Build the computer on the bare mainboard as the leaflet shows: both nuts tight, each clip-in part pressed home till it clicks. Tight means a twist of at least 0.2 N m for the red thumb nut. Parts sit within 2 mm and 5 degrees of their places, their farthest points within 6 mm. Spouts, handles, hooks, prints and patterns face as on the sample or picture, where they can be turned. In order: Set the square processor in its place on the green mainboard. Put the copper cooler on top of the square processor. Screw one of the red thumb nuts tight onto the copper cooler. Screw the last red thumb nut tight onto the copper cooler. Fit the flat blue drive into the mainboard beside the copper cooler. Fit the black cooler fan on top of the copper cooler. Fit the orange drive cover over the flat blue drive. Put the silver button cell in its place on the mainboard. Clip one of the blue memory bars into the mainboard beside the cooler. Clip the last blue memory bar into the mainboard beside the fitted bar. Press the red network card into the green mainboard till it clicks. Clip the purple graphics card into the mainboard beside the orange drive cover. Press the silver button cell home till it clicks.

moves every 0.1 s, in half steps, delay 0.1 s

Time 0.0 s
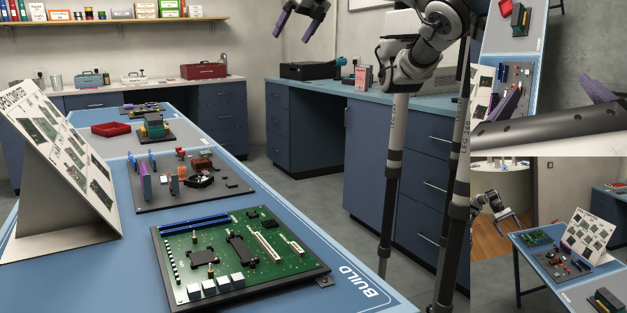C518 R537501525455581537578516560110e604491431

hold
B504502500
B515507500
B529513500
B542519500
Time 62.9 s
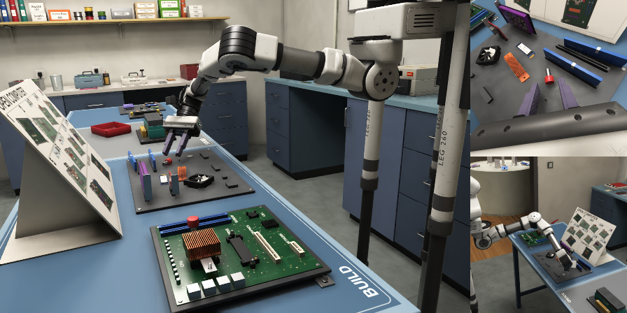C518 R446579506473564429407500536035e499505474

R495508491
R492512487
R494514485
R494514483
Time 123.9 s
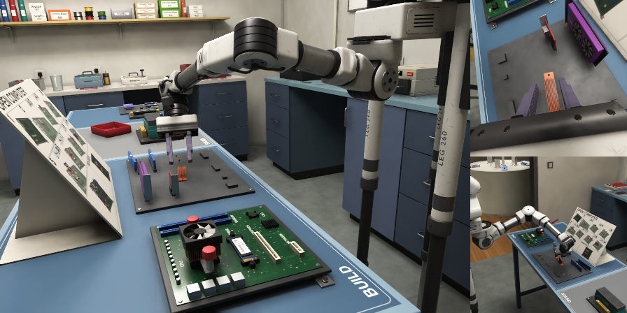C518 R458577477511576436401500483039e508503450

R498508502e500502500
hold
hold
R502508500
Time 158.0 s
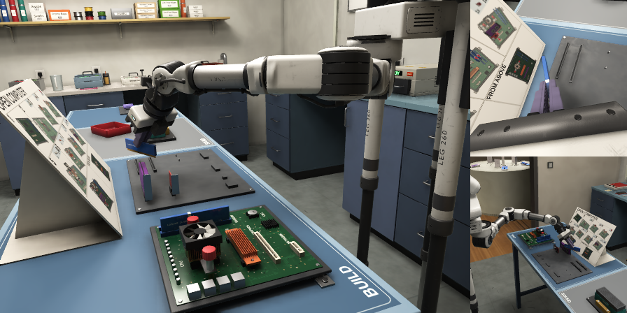C518 R434561471446574541562501579005e548515408

R568490383500450500500
R570492382500450500500
R570496382502450500500
R570508382502450500500e590490495
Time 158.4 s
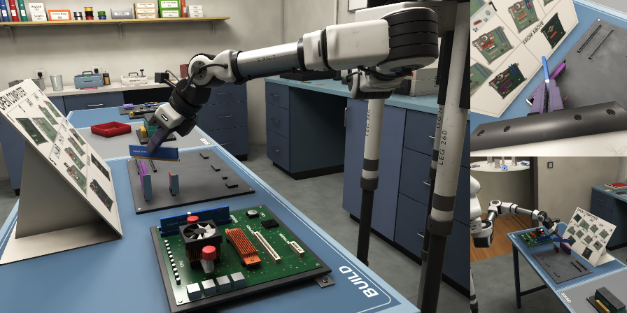C518 R449558445435574518528501596005e571503403

R570520382500450498500e582504496
R568532386500450498500e570506499
R565538393500454500500e563510500
R557542408500460500500e548514500
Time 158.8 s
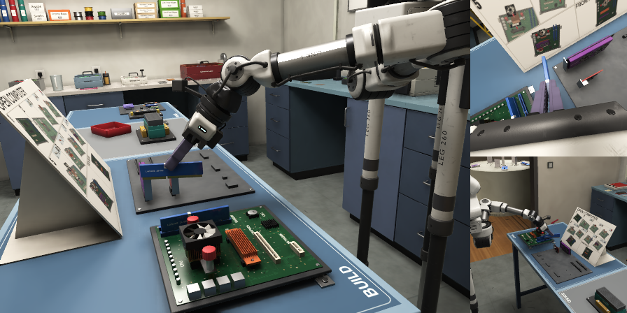C518 R463562420434574494491500600005e589502403

R547540425500468498500
R530538452500480498500
R515534476500490500500
R505520493
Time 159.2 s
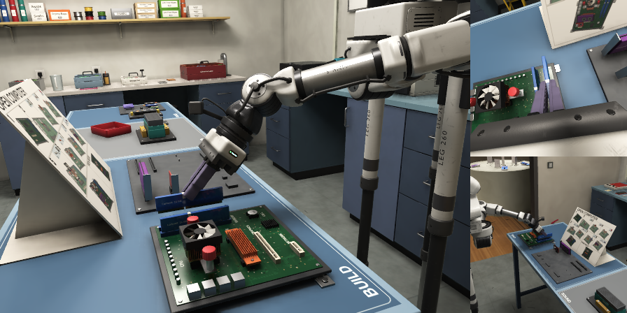C518 R473571403437575479468500595005e597505402

R500506500
hold
hold
R500504500499500496500
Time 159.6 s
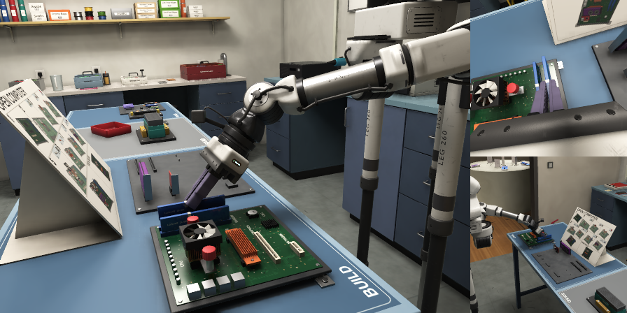C518 R474573403437575478467500594005e598507402

R502506500501500494500
R502508500
R500508500
R496506499
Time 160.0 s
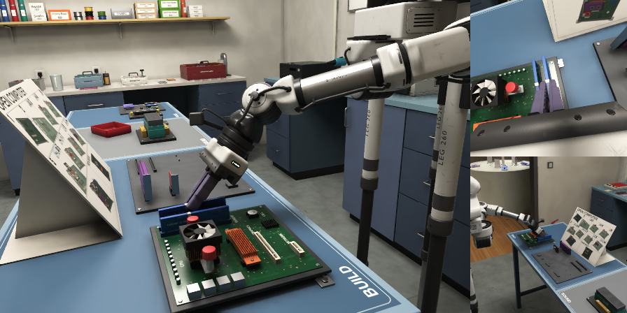C518 R474575403439576479467500594005e597507402

R494506497
R494508497
R496512497
R498524496
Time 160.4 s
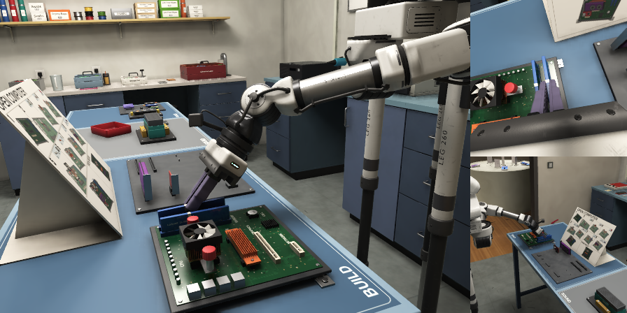C518 R474575402439576478466500594005e596507402

R499534496
R499542496
R501550494
R501550494503500492500
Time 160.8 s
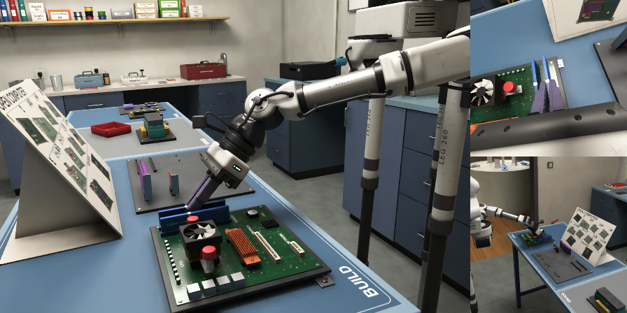C518 R474576403437574477467500594005e597510401

hold
hold
R499532496501500496500e492504499
R500520498
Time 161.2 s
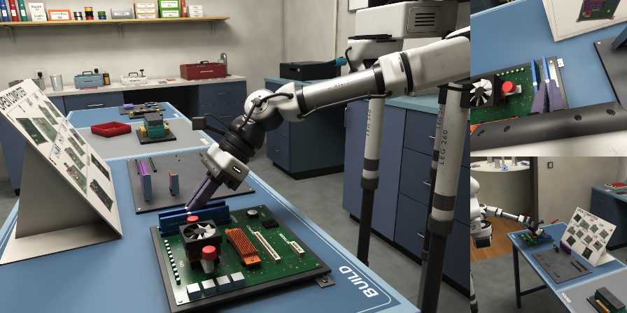C518 R474576403437574478467500594006e597510401

R500512498500500498500
R500506498500500500510
R500504498500500500508
hold
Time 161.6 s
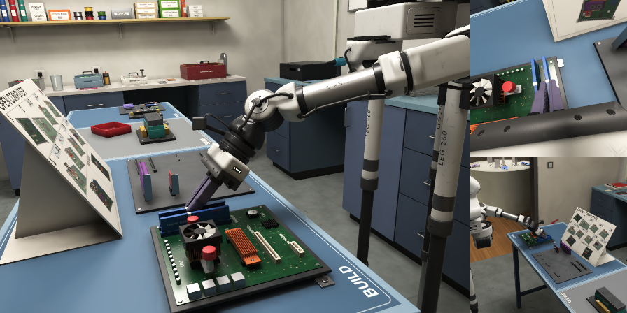C518 R474576402437574478467500594005e597510401

hold
hold
hold
R500496500
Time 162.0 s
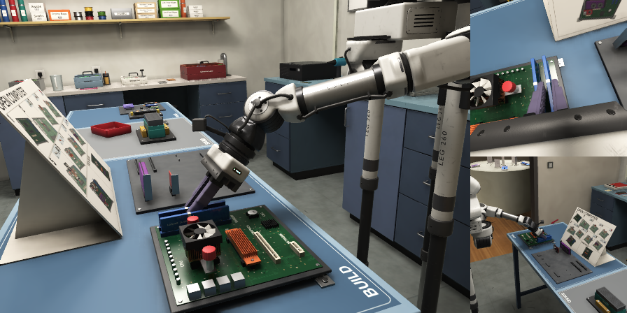C518 R474577402437574478467500594014e597510401

R500484500
R500472502498500500505
R499462506498496500500
R494458513500486500500
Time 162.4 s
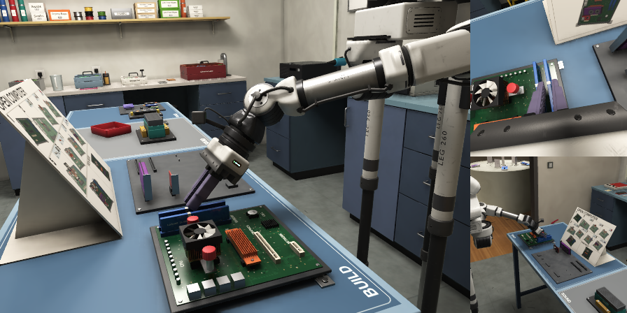C518 R474573403437574477466501594014e598508402

R484468530502466498500e450474500
R476484547503446496500e405474500
R471492556502436498500e378480505
R471496560502434498500e365486515
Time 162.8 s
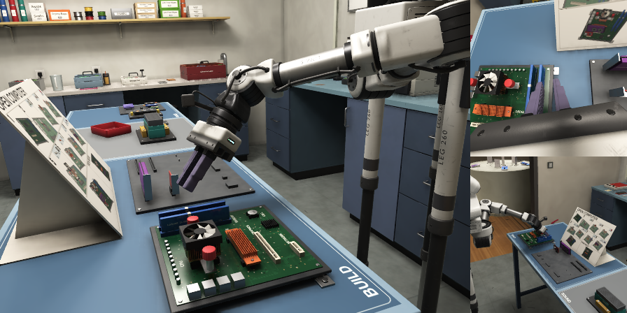C518 R470567410448576461440500580019e587502402

R475498560504434498500
R476500562504434498500
R476500564504434498500
R478500563504434498500
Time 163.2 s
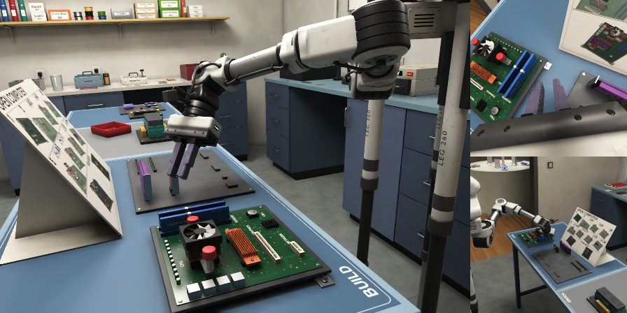C518 R465566423473577443410500543019e558501407

R478500563504434499500
R478502565504436499500e395502566
R478504565504436499500e406496570
R478508563504440499500e418498571
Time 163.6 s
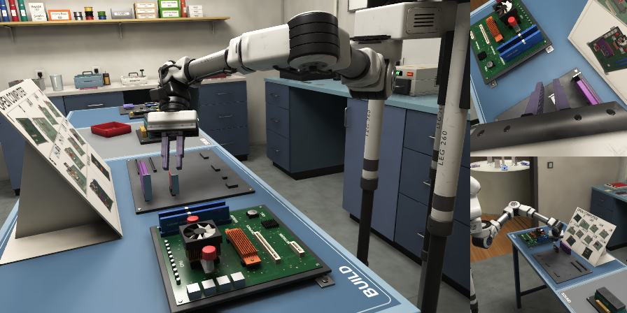C518 R459566439507580440401500489019e529502424

R484518546502456502500e445496555
R489520528500474502500
R496514513
R499506504502498500500
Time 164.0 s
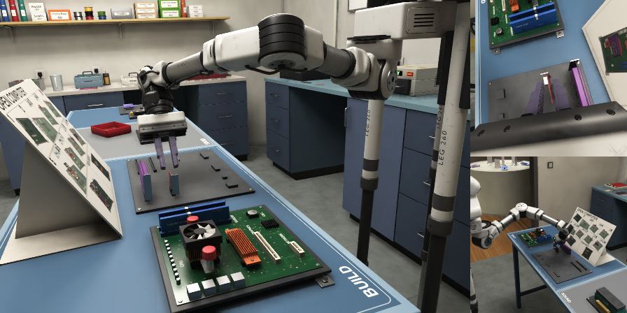C518 R457570446520580444406500466019e521503432

hold
R502500498500500500500
R502502498
R502510498
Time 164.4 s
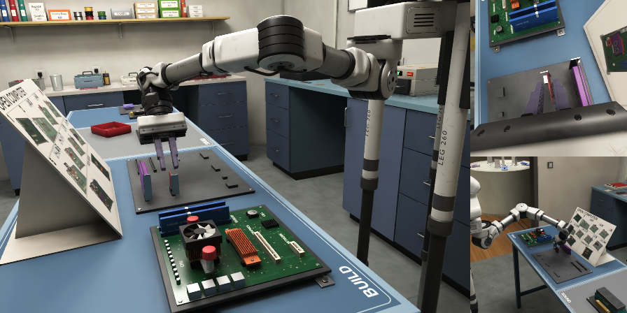C518 R457570446520580444406500466019e520503432

R504518498500500502500
R504520499
R502518500
R498514500
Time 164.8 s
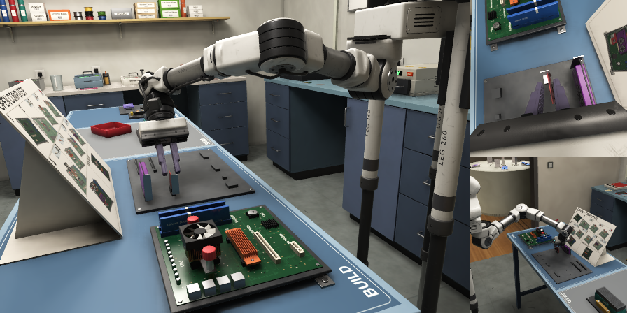C518 R458573446520581444406499466019e520505431

R498508500500500500482
R500504500
hold
hold
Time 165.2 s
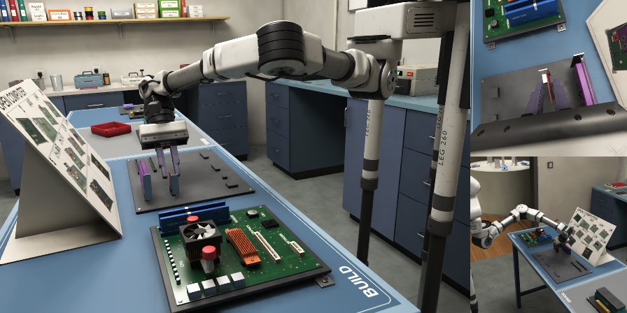C518 R458575446520581444406499466014e520506431

hold
hold
R502498500
R502486500
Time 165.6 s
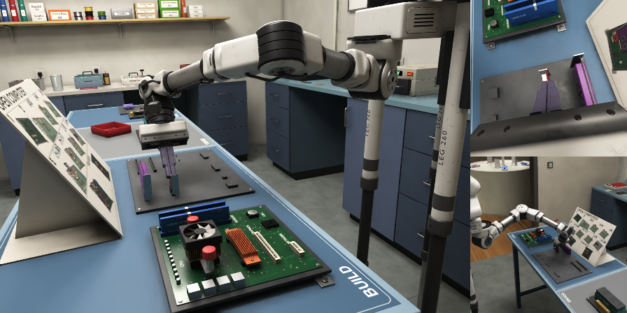C518 R457575445519581444406499466000e520506431

R504472498
R513460488
R527456474
R548462448
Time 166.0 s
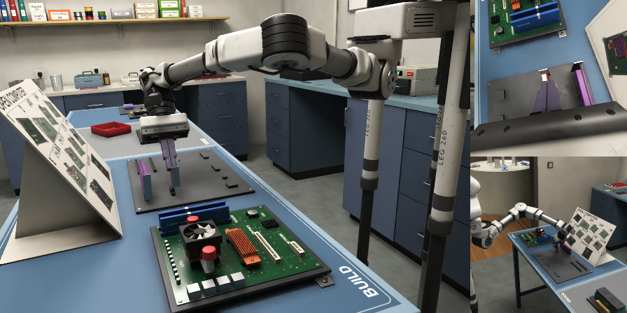C518 R460568443519581444406499466000e524501429

R567472423
R579476411
R583478409
R585480409
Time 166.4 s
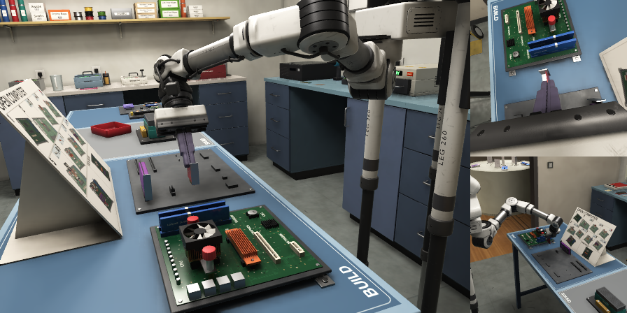C518 R474563427519581444406499466000e537495420

R585484407
R585492407
R583500407500500498500e603498469
R585508407e604528465
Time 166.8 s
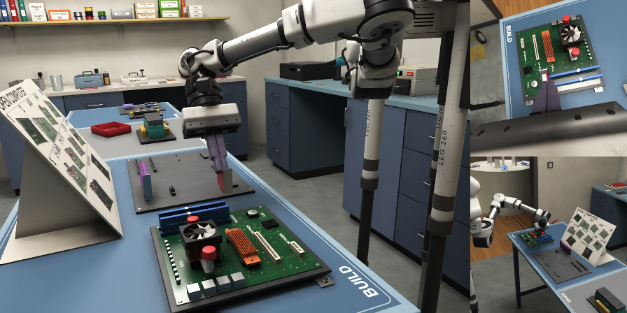C518 R492560407520581444406500466000e560490411

R585514407e603530471
R583516409e597516486
R580516413
R569518427
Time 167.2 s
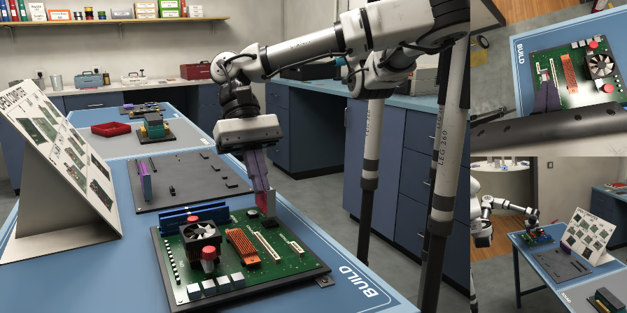C518 R510563387520581444406500466000e583494405

R555518441e560524494
R535524461e541542489
R520526479e521540489
R507518491e505518495
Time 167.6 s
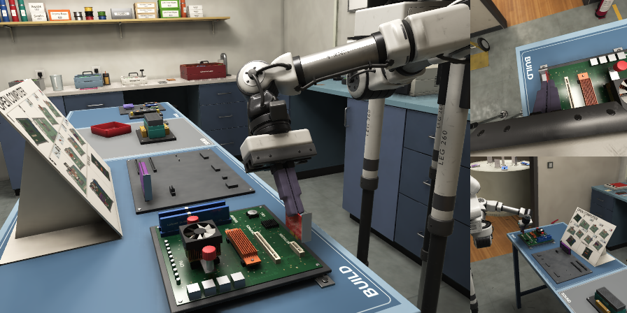C518 R520568375520581444406500466000e596499404

hold
hold
hold
R500504498506500501500
R501508496511498505500
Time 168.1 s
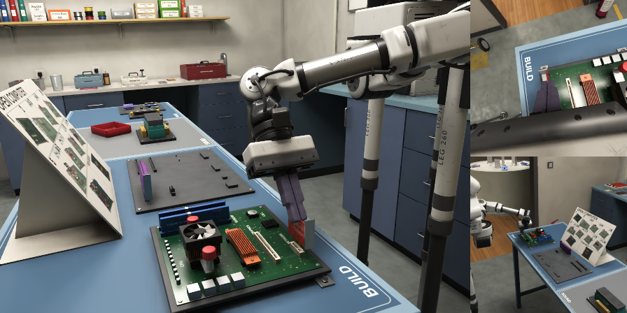C518 R521569375520580444406500466000e597502403

R501510496508498503500
R502508498
R502506498
R503504494
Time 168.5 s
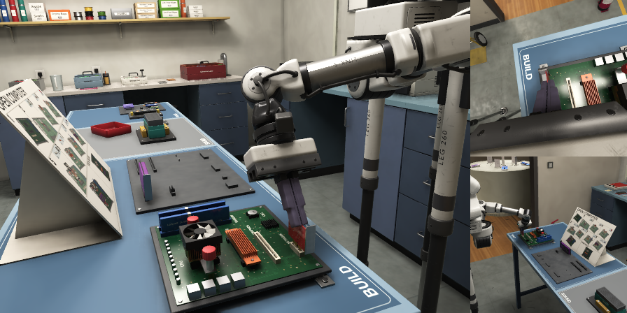C518 R521571374519584449406501466000e598503403

R501508494
R501512496498500500500
R500520500496500499500
R500528502494500497500
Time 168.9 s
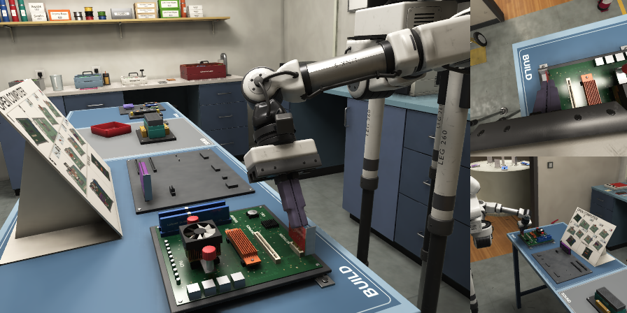C518 R521571374519584449406500466000e598504403

R500534500496500497500
R500538500499500496500
R500540500
hold
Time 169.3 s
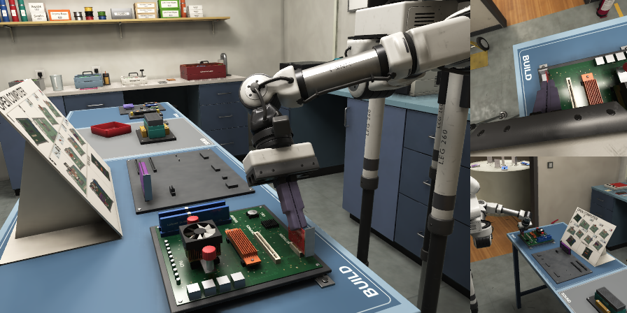C518 R521572374521580444406501466000e596504402

R502540498
hold
R502538498
R502528500504500499500
R500518500502500500500
R500508500500500500500
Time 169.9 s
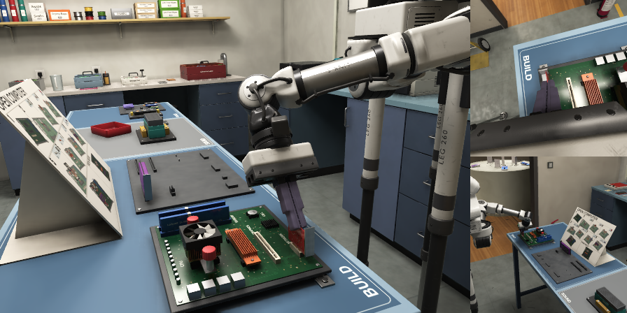C518 R521572374521580444406501466000e596504403

R500500500498500500515
R500498500
hold
hold
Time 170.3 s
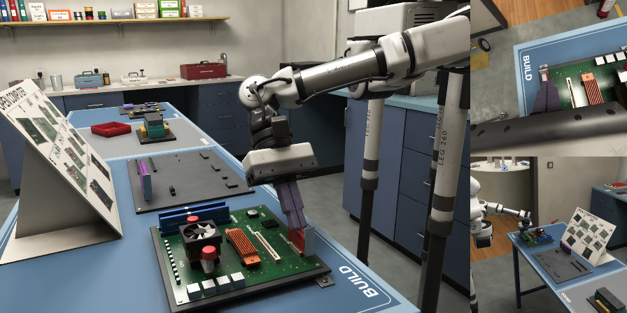C518 R521572374521580444406501466005e596503403

R500498500
R500488500
R498476502500500500516
R491466509
